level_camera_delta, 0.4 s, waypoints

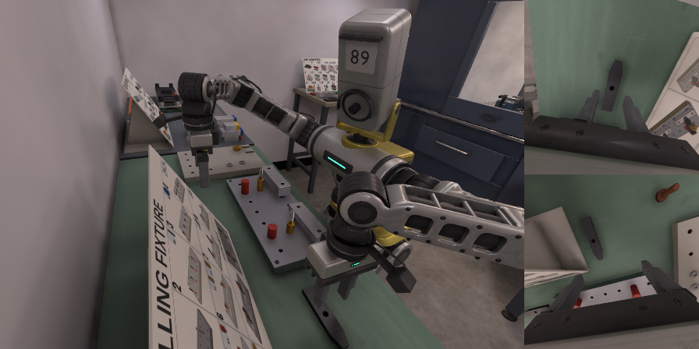R -135 331 572, 1 100 0, -32 1 95, 102. L 147 403 284, 0 100 0, -93 0 -38, 42. Base. Camera 449, 3 50 87, 100 -6 0

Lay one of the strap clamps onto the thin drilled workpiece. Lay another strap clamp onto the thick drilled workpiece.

R461557475501492501500 L500506500500500500500
